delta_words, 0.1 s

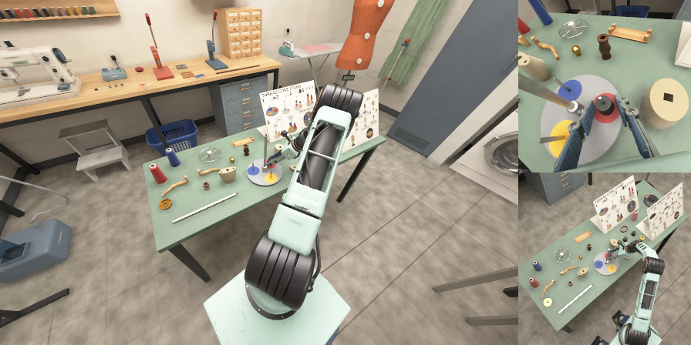R 68 662 692, -59 77 25, 38 0 92, 45. Base. Camera 704, 0 74 67, 100 0 0

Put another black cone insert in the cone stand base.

R right 1 up 3 tipaway 0 B500500500
